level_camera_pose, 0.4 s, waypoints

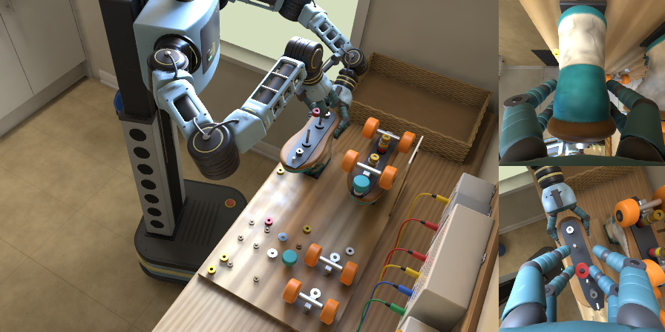R 208 811 935, 33 90 28, 64 0 -77, 30, tips 19 -23 131, 19 23 131, -19 18 135, -19 -17 135. L 244 962 1004, -42 57 -70, 86 0 -51, 66, tips 19 41 131, 19 -41 131, -19 -42 131, -19 42 131. Base. Camera 1118, 2 75 66, 100 -2 0
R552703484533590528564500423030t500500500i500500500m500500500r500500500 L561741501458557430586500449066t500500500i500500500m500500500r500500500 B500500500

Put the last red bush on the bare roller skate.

R558707494534590528563500422030i500501500m500497499r500503499 L561741501458557430586500449052t500471494i500543488m500543488r500456488
